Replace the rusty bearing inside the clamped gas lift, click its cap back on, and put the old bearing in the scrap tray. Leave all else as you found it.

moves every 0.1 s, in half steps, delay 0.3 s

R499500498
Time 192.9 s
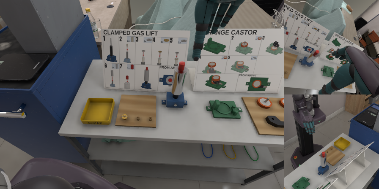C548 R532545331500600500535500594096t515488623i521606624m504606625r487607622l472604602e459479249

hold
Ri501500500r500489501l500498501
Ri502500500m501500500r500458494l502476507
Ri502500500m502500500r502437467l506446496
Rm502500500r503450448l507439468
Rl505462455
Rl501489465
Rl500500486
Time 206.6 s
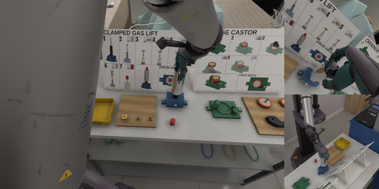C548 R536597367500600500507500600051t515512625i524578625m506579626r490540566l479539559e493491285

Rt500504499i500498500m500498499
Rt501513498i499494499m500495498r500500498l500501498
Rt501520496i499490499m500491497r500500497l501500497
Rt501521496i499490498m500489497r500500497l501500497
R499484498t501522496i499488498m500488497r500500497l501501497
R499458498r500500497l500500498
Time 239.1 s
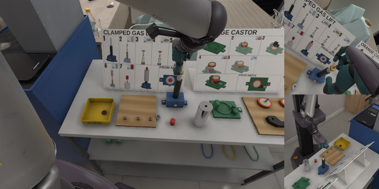C548 R525585356494600503507498600028t516518608i516577608m506544574r490540566l478539559e468486287

R481602475499500507500t500500499i500499499m500501500r499500500l501500500
R485604480499500509500t500502499i500497499m500500499r500500499l500500499
R489606483499500509500t501499501i500501501m500500502r500500501l500500501
R492606486501500508500t501499501r500500501
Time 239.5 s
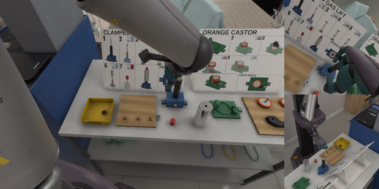C548 R519601349489599502507499600021t516522606i517572607m506544573r490540565l479539558e471489293

R495604489501500508500m500500501e549564570
R497598493501500508500l500500501
R498590496500500506500
R500580496500500506500
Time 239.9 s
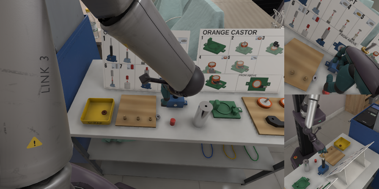C548 R517616347485599502507499600022t517521607i517572608m506544574r490540565l479539559e478495301

R501568497501500508500
R501556497499500509500
R499544498499500509500
R501532497
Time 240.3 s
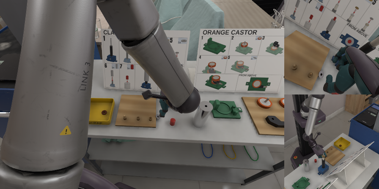C548 R516633346480598502507500600022t517521607i517573608m506544574r490540566l478539560e487508312

hold
hold
hold
hold
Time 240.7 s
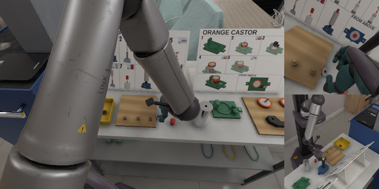C548 R516640346476597501507500600022t517521607i517573608m506544574r490540566l478539560e490513315

R495516498
R490532498
R488542497
R488540498
R492528497
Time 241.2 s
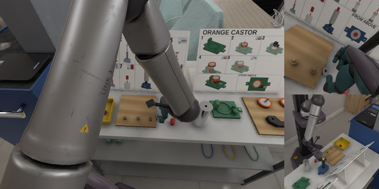C548 R516642346476597502507500600022t517521607i517573608m506544574r490540566l478539560e492515317

R495514498
hold
hold
hold
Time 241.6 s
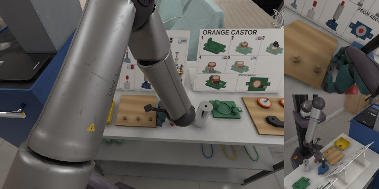C548 R514648346476597501507500600022t517521607i517573608m506544574r490540566l478539560e493519319

Rt500505500i500495500
hold
Ri500495500
Rt500502500i501495500
Rt500502500i501495500
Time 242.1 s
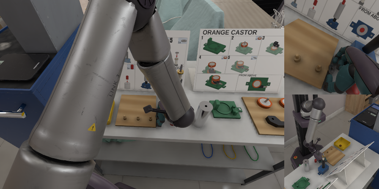C548 R514649346476597502507500600019t517523607i517570608m506544574r490540566l478539560e493519319

Ri501495500
Rt500503500i500495500
Rt501504500i500497500
Rt500501499i500498499
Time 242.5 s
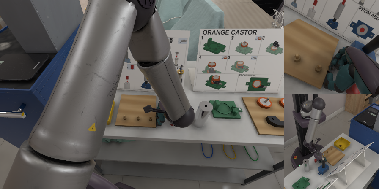C548 R514649346476597502507500600012t517527607i518564608m506544574r490540566l478539560e493519319

Rt501503498i501496498m500500497r500500497l501500498
R499496498t500503498
R502488499t501504498i501495498m500500497r500500497l501500497
R502480499t500503499m500500497r500500497
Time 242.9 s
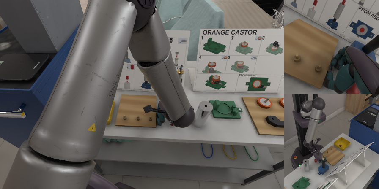C548 R514649346476597502507500600011t517527607i518562608m506544574r490540566l478539560e493519319

R504476498m500500497r500500497l500500498
R503476497m500500497r500500497l500500498
R504474498
R504470498m500500497r500501498l501501498
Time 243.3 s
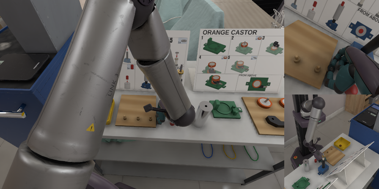C548 R515646346476597502507500600008t518529607i518562608m506544569r490540562l479539556e493517318

R504462498e486476487
R504464498e485478489
R504476498m500501499r500501499l500501499
hold
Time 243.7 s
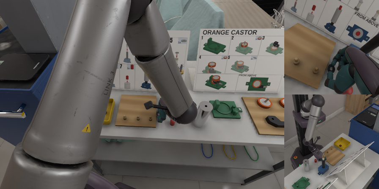C548 R515642346476597502507500600008t518529607i518562608m506544566r490540559l479540554e491514316

hold
Rr499501499l500500499
R499498498
R499494498
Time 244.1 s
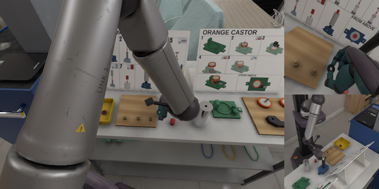C548 R516639346476597502507500600009t518529607i518562608m506545565r490542558l478541552e490512315

R499476498501500497500
R499452498500500496500
R500418500499500492500
R503392503499500492500
R505374507500500489500
R510368509500500489500e434424421
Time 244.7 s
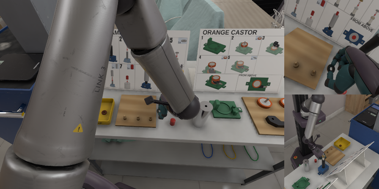C548 R516636346477597502507500600009t518529607i518562608m506545565r490542558l478541552e488509313

R513366514500500489500e435434423
R519366518499500492500e443446426
R523368525499500492500e452456433
R529372529499500492500e461468445
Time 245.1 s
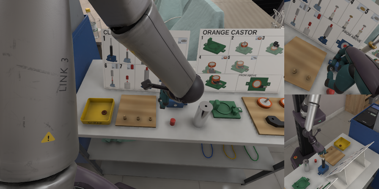C548 R517617347482598501507500600009t518529607i518562608m506545565r490542558l478541552e479496302

R540378539498500490500e473480466
R549392549498500490500e485494489
R558422556500500489500e499510518
R560456559501500491500
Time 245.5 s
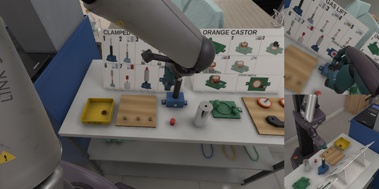C548 R520596351487599501507500600009t518529607i518562608m506545565r490542558l478541552e470488290

R558496556501500491500
R550524551501500491500
R534538534500500489500
R519536518500500489500
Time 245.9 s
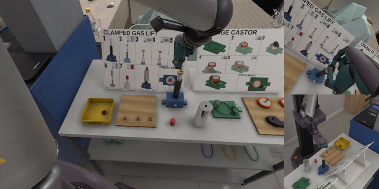C548 R529581360493600500507500600009t518529607i518562608m506545565r490542558l478541552e469488291

R507524506t499503497
R502512499
hold
hold
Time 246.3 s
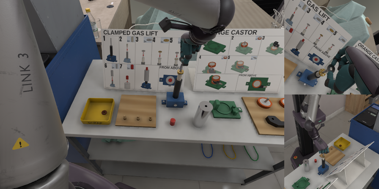C548 R536586367498600500507500600009t518529607i518562608m506545565r490542558l478541552e472493299

hold
R501504497
R501510497
R499516498
R499518498
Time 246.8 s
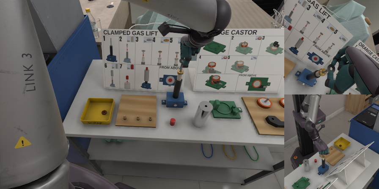C548 R537588367500600500507500600009t517530607i518562608m506545565r490542558l478541552e472493299

R499518498
R499520498
R499530498
R500538500
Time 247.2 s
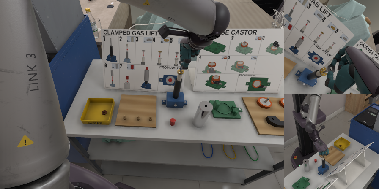C548 R537590367500600500507500600009t517530607i518562608m506545565r490542558l478541552e473494300

R501538497
R499534498t499502499i500496499e508514518
R500524500t500501500i500499500
Rt500499500i500501500
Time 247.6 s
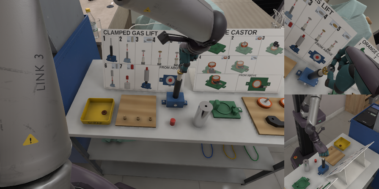C548 R537595367500600500507500600009t517530607i518562608m506545565r490542558l478541552e475496302

Rt500497500i500503500
Rt500494500i500505500
Rt499492499i499509499m500499504r500498503l500498502
Rt499491501i499507500m500499507r501497504l501498503
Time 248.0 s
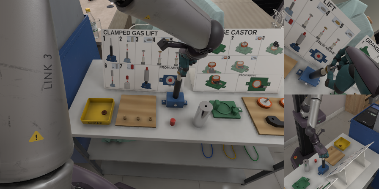C548 R537598367500600500507500600009t517529607i518563608m506545565r490542558l478541552e475497303

Rt499492501i499504500m500499507r500499506l501499506
Rt500500501m500500505
Rm500500503r500501503l500500503
Rr500500502l500500502
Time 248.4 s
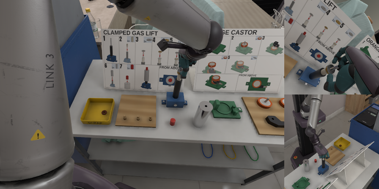C548 R537599367500600500507500600022t516520606i517572608m506543570r490539561l479539555e475497304

Rt500502500r500500502
hold
hold
R499480498
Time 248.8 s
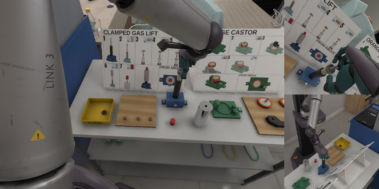C548 R537599367500600500507500600020t516522607i517572608m506543574r490540566l479539559e475497304

R499462498
R501442497
R500436496
R501442497
R499456498
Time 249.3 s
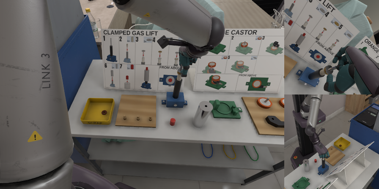C548 R537594367500600500507500600020t516522607i517572608m506543574r490540566l479539560e474495302

R499474498
hold
hold
hold
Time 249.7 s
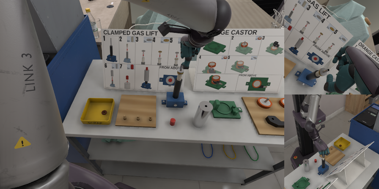C548 R537586367500600500507500600020t516522607i517572608m506543574r490540566l479539560e472493299

R501498497
Rt501498503i500503505m500500504
Rt502489513i501514515m499502521
Rt501477517i503526516m499522542
Rt500471512i504527509m500555544
Rt499477503i505515502m501553528
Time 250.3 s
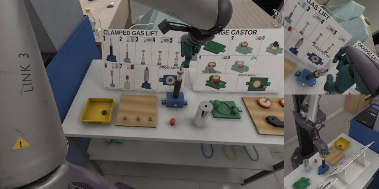C548 R537586367500600500507500600021t516522607i517573609m506543575r490540566l479539560e472493298

R499498498t498488499i504504500m501536509
Rt498495499i503503500m501517500
hold
Rm500505499
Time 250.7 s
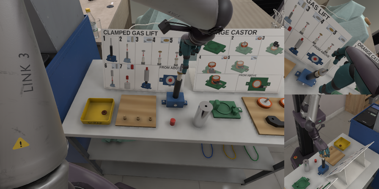C548 R537586367500600500507500600088t517493624i521603625m506589625r490540566l479539560e472493298

R502498495
R511490485
R523484467t500505501i500492501m500494500
R544488440t500512501i500485501m500488500e516494487
